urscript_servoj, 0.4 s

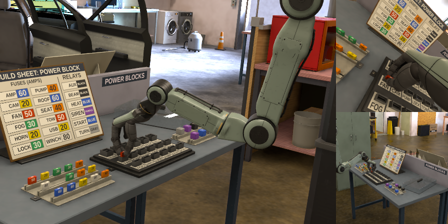R joints -20 4 106 -13 -74 20, 579 155 51, 0 0 -100, 100 -1 0, 7, tips 20 43 148, 30 68 150, 9 69 149, -13 52 68. Torso joints 780. Base. Camera -454 1342 613, 57 -78 -25, -80 -60 8
servoj([-0.3489, 0.0670, 1.8423, -0.2207, -1.2970, 0.3499])
rq_move(240)
set_thumb([0.020, 0.043, 0.148])
set_index([0.030, 0.068, 0.150])
set_middle([0.009, 0.069, 0.149])
set_ring([-0.013, 0.052, 0.068])
set_torso([0.780])
set_base([0.000, 0.000, 0.0000])

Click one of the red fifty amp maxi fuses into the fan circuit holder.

rq_move(201)
set_thumb([0.020, 0.033, 0.149])
set_index([0.030, 0.077, 0.150])
set_middle([0.009, 0.077, 0.149])
set_ring([-0.013, 0.049, 0.075])
set_base([0.000, 0.000, -0.0002])
